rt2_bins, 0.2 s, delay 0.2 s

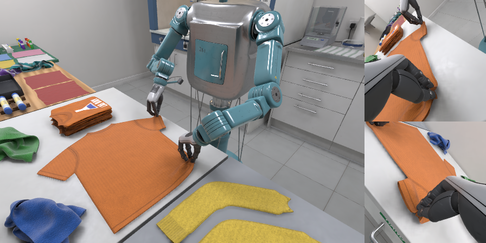R 436 -54 857, 0 0 -100, 98 22 0, 0, tips 14 42 124, 22 49 125, 3 49 125. L 523 255 837, 0 0 -100, -8 100 0, 4, tips 14 -33 126, 21 -50 126, 4 -52 126. Base. Camera 941 654 1364, -58 -61 -54, -72 69 0

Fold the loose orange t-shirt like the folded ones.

0 127 129 128 128 128 128 255 128 128 128 128 128 128 128 128 128 127 128 130 128 128 128 255 128 128 128 128 128 128 128 128 128 128 128 128
